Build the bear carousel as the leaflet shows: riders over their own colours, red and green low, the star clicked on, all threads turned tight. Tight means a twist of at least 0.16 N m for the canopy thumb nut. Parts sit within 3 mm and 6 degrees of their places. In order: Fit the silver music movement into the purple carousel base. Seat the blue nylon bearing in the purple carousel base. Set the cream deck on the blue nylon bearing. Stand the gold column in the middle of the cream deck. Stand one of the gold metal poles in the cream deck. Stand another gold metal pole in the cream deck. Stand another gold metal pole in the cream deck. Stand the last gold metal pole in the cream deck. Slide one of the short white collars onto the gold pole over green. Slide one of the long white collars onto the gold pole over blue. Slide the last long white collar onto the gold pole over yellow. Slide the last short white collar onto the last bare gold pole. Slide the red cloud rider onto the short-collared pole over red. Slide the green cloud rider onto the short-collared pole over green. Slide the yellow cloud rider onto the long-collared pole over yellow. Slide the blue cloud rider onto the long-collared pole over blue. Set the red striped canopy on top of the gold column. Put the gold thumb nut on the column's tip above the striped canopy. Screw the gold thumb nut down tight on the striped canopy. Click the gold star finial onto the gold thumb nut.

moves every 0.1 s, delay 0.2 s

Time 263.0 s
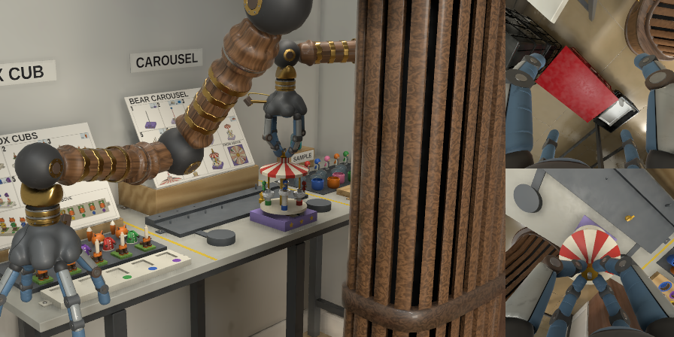C515 R523619748500600500582500557022t500480678i520500678m500521678r479500678e626543763 L408649544500600500575500566196t500610679i610500679m500390679r390500679e460592632

Rt500500499i500500499m500500499r500500499
Rt500499500i501500500m500501500r499500500
Rt500499500i501500500m500501500r499500500
Rt500498500i502500500m500502500r498500500
Rt500497500i503500500m500503500r497500500
Rt500497499i503500499
Rt500498500i503500500
Rm500502500r498500500
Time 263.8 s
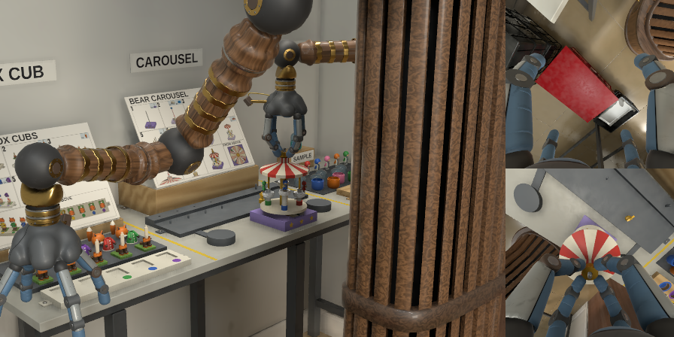C515 R523619748500600500582500558029t500476678i524500679m500524678r476500678e626543763 L408649544500600500575500566196t500610679i610500679m500390679r390500679e460592632

Rt500499501
R500499499500486500500
R500499499500466500500t500499500i501500500e496484506
R501499499500455500500t500499500
R501499499500453500500e495479507
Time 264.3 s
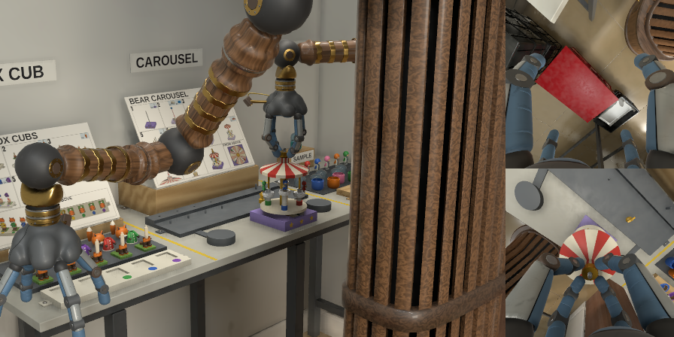C515 R523619748500600500576500565033t500474679i526500678m500526678r474500678e626542763 L408649544500600500575500566196t500610679i610500679m500390679r390500679e460592632

R501499499500452500500
R500498499500452500500e495483505
R500499499500453500500e495481505
R501499499499453500500
